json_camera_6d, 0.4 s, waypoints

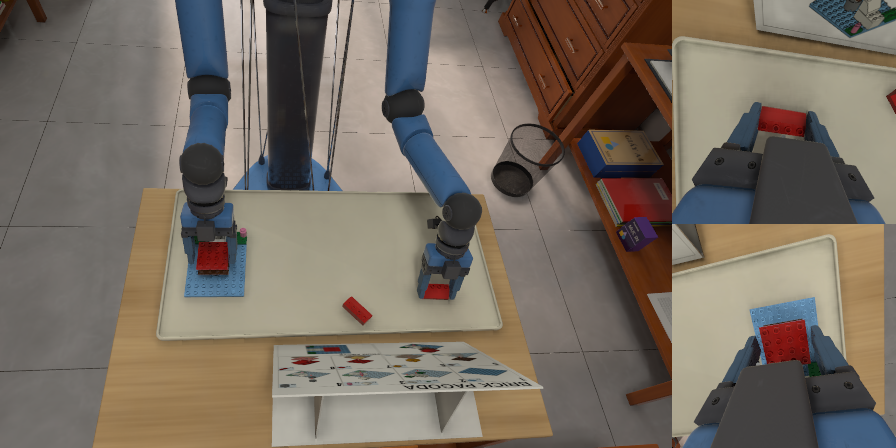R -260 66 938, -9 78 62, -99 -1 -13, 74. L 232 156 1031, -10 81 57, -99 -5 -11, 63. Base. Camera 949, 12 -52 -84
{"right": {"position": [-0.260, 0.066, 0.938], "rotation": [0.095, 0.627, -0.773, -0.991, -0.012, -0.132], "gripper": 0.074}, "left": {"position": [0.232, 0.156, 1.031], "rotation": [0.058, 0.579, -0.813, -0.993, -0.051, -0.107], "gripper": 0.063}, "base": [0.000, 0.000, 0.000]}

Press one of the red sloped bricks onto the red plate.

{"right": {"position": [-0.272, 0.041, 0.917], "rotation": [0.064, 0.626, -0.777, -0.993, -0.040, -0.114], "gripper": 0.074}, "left": {"position": [0.221, 0.138, 1.003], "rotation": [0.058, 0.582, -0.811, -0.993, -0.051, -0.107], "gripper": 0.053}, "base": [0.000, 0.000, 0.000]}
